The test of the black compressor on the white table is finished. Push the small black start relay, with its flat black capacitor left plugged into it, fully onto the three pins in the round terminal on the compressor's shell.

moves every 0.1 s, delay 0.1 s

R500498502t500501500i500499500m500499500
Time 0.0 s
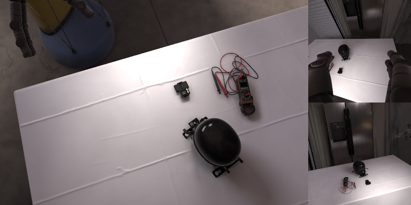C572 R440640344551549430414523454152t500408677i515590678m485590678e300563370

R503500499503499497500t500509500i500491500m500491500e486518493
R508503495509497492500t500512500i500488500m500488500e471535488
R511504491512496488500t500511499i500489499m500489499e463548485
R512504490513495487500t500508499i500490499m500490499e464563479
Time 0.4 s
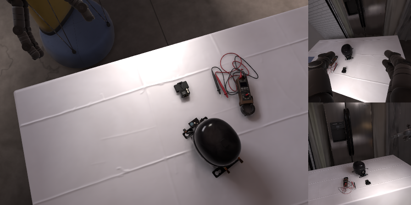C572 R443642341558551436418536454135t500420677i515578678m485578678e292572368

R513505491513495487500t500506500i500489500m500489500
R513505493513496489500t500506500i500488500m500488500
R513505496512497491500t500506500i500488500m500488500
R512504497511497492500t500507500i500488500m500488500
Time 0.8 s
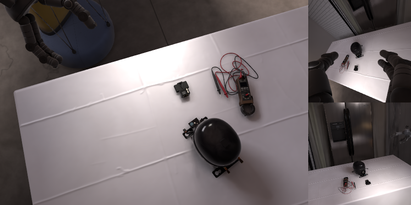C572 R448645338568552449427554458115t500428677i515565678m485565678e284592361

R511504497511498493500t500508500i500495500m500495500
R511504496512498493500t500509500i500495500m500495500
R512505495513497492500t500509500i500496500m500496500
R523513494523497489500t500503500i500498500m500498500
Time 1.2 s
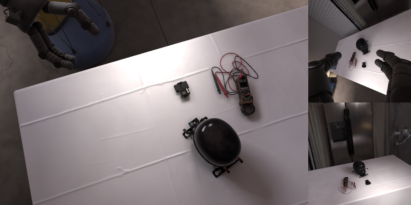C572 R453647336575552460435568467097t500437677i515557678m485557678e282611355

R537523493535497486500t500509500i500490500m500490500
R537525495534499489500t500503500i500499500m500499500
R528518500524501494500t500503500e522548488
R521512504518503497500e521536492
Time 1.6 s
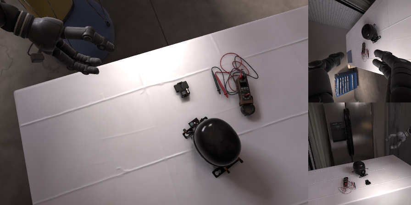C572 R466657333584551485448585499085t500444677i515551678m485551678e288641349

R518511504517503498500e520529494
R518515503518503498500e518529496
R524525505522507499500
R531533508526511501500
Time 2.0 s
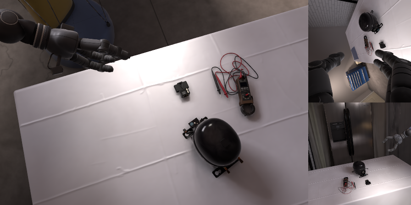C572 R476666335586551496452582530087t500444677i515554678m485554678e302661345

R535539513529514503500
R536541516529518504500
R534543519527522506500
R533544520526525507500
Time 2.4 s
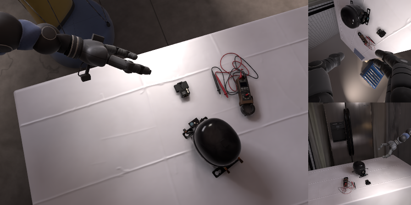C572 R489682340583556499459562568087t500444677i515554678m485554678e318676344

R532544519525528507500
R532546519523531508500
R530546518521533508500
R529545518520534507500
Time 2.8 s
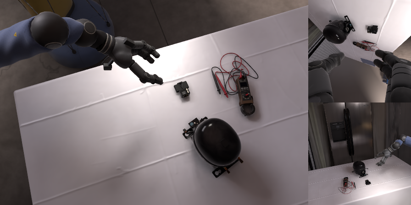C572 R503703347574566488490528595087t500444677i515554678m485554678e340690346

R527543516518534506500
R525540514515533506500
R522537512513532506500e557503512
R519532511510529505500e546483503
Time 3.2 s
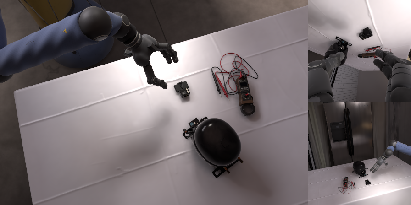C572 R516724353557578473541502591087t500444677i515554678m485554678e371699352

R516527509508526503500e536467496
R514525508508525503500e534460494
R514525507507524503500e538458497
R514525507507524503500e541458501
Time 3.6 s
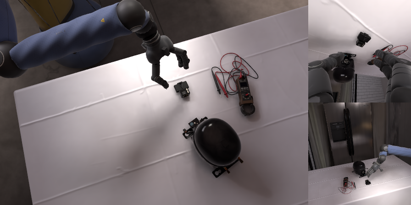C572 R521735356544583465568495573087t500444677i515554678m485554678e383688351

R514525508506525502500e542460505
R513523507505524502500e542464509
R511520506504521502500e540470512
R507512503502513501500e525484509
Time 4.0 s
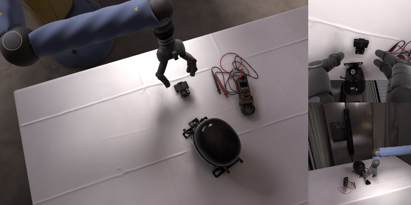C572 R527746358528587459589492544087t500444677i515554678m485554678e401671353

R502503502e509496504
hold
R498498502
R499499502500500500500
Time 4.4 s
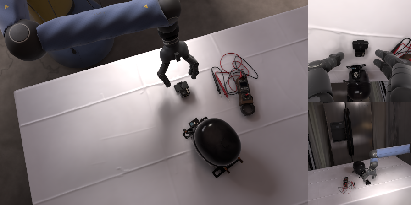C572 R528749358524587458592492537087t500444677i515554678m485554678e408666355

hold
R500498501
R500498501
hold
hold
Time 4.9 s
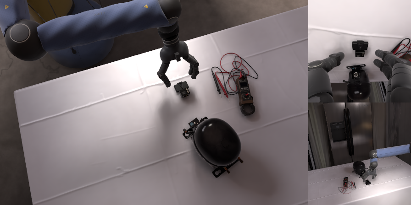C572 R528749358524587458593492537087t500444677i515554678m485554678e408666355

R499497502
R499496503
hold
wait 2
R503507496t500505500i500495500m500495500e502495500
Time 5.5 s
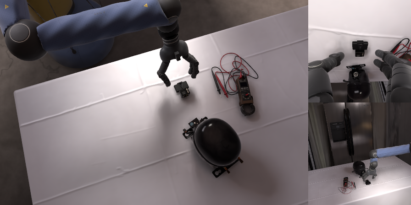C572 R528748359524587458593492537087t500444677i515554678m485554678e408666355

R507515491t500510500e505491501
R507517491501500500500t500505500i500495500m500495500e505490501
R504515495t500505500i500495500m500495500e504492501
R501513498t500500499i500499500m500499500e502498501
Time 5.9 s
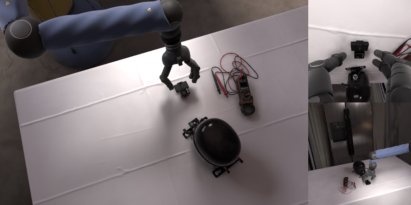C572 R531754356524588458593492537076t500451677i515549678m485549678e409662355

R501511500t500509499i500494500m500494500
R500510501500500500500t500501500i500497500m500497500
R500509501t500509499i500493499m500493499
Rt500498500i500499500m500499500
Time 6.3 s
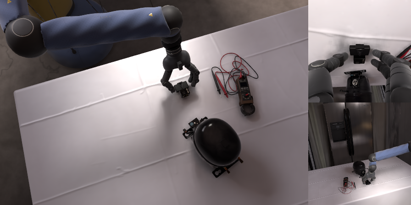C572 R531760355524588459593492537066t500456676i515544678m485544678e410663356

Ri500501500m500501500
Rt500503501i500496501m500496501
Rt500511500i500488500m500488500
Rt500512500i500488500m500488500
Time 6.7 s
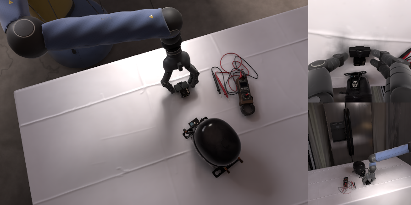C572 R531761354524588459593492537064t500457676i515543678m485543678e410663356

Rt500499500i500500499m500488500
Rt500506498i500494498m500497499
Rt500520494i500483496m500489496
Rt500534488i500473493m500481493
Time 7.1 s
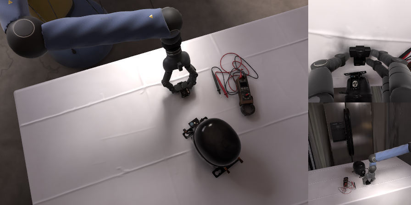C572 R531761354524588459593492537051t500461677i515539678m485530678e410663356

Rt500536486i500469491m500477492
hold
Rt500535487i500468491
hold
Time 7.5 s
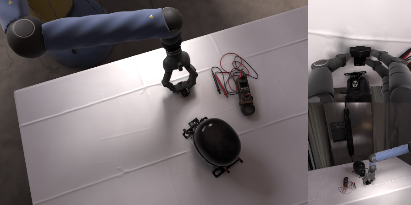C572 R531761354524588459593492537047t500464676i515539678m485528677e410663356

hold
R499490500500499500500
R499481498500498500500
R498473491500496500500
R497472482500493500500
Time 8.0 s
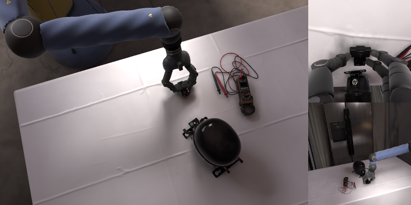C572 R531758354524588459592492538047t500464676i515539678m485528677e409661355

R497476470501491501500
R497483462501491501500e480489489
R498492462500492500500
R499499468500492500500
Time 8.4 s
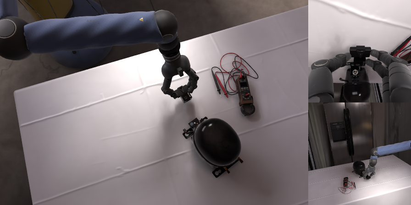C572 R530749342528589463587493548047t500464676i515539678m485528677e401656351

R500506475500494500500
R501508482500496500500
R501505491
R500500498
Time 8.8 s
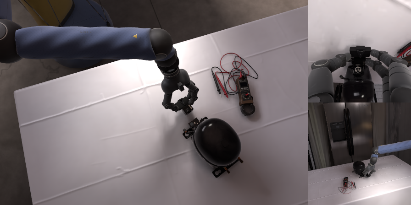C572 R530751330531589466583493556047t500464676i515539678m485528677e397656349

hold
hold
hold
hold
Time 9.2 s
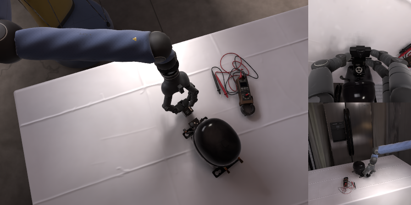C572 R530752329531589466582493556047t500464676i515539678m485528677e397657349

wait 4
R504496497499499500500
R507495492498499501500
R507495491
R508497490
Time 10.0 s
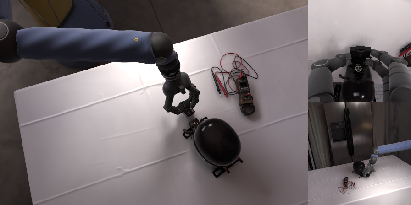C572 R532751327530589465582495557047t500464676i515539678m485528677e399656350

R517498478
R525498467
R516498478
R504497496i500470492
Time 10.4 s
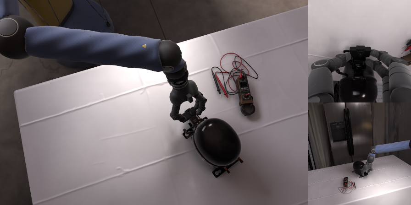C572 R539751318530589465582495557047t500464676i515539678m485528676e406656353

R500497499
hold
hold
R498497503
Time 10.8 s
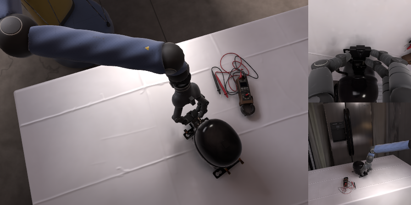C572 R539751317530589465582495557046t500464676i515539678m485528676e406656353

R496497505e496498498
R496497506e498498499
Re499502500
R497497505
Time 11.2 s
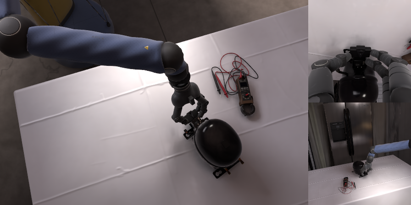C572 R539751318530588464582495557047t500465676i515539678m485528677e405655352

hold
Rt500526491i500476494m500483494
R499497503t500509498i500492499m500494499
R500498501t500499500i500501500m500501500
R500498500t500498500i500502500m500502500
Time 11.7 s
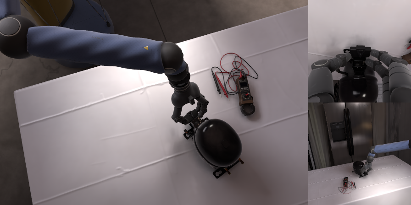C572 R539751318530588464582495557048t500463676i515539678m485529677e405656353

R499496501t500501500i500501500m500501500
R496488505t500499500i500501500m500501500
R492477510t500494500i500506500m500509500
R486467517t500484501i500514500m500520501
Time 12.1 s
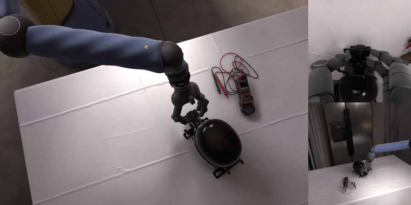C572 R539749318530588465582495557051t500463676i515541678m485530677e405655352

R480462525t500483501i500515500m500522501
R475461530t500488500i500508499m500516500e480484490
R472464533i500503500e482484492
R473468532e485479494
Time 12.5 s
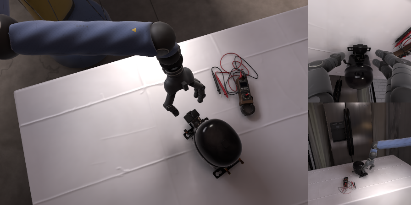C572 R531735327531588464582494557086t500445677i515555678m485552678e397649348

R476475529t500499500e489472495
R486484518e495478498
R494494507e500491500
R499499502
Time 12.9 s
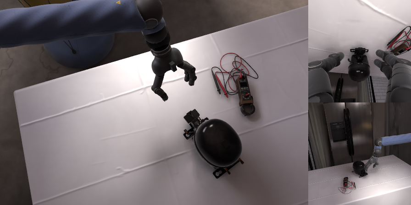C572 R522724338531588464582494557090t500443676i515556678m485555678e390639345

hold
hold
R499497501
hold
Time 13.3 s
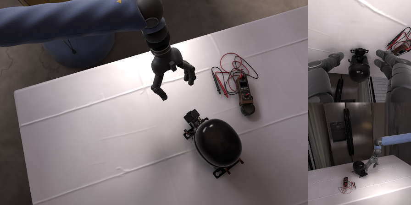C572 R522725338531588465582494557090t500443676i515556678m485555678e390638346

hold
hold
hold
hold
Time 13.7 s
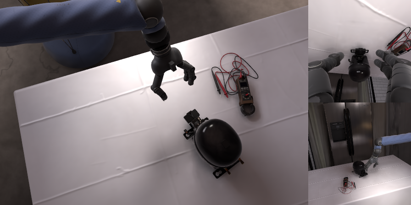C572 R522725338531588465582494557090t500443676i515556678m485555678e390638346

hold
hold
hold
hold
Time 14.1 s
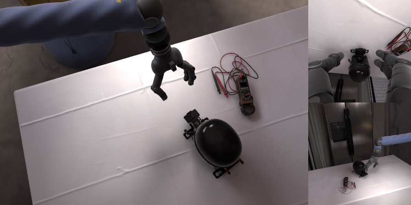C572 R522725338531588465582494557090t500443676i515556678m485555678e390638346

done
